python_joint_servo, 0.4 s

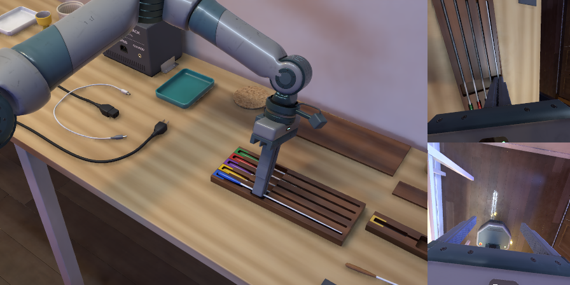R joints 93 8 -65 78 88 -115 71, 633 11 242, 0 0 -100, 0 -100 0, 128. L joints 23 99 -41 93 121 -73 -8, 403 623 30, 2 -37 -93, 4 -93 37, 2. Torso joints 645. Camera 788 -46 859, -45 59 -67, 80 60 -1
right.servo_j([1.630, 0.135, -1.138, 1.362, 1.535, -2.013, 1.231])
right.gripper.move(0.128)
left.servo_j([0.397, 1.730, -0.714, 1.620, 2.109, -1.276, -0.135])
left.gripper.move(0.002)
torso.move(0.645)

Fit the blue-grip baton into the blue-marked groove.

left.servo_j([0.395, 1.728, -0.719, 1.621, 2.108, -1.269, -0.137])
left.gripper.move(0.000)
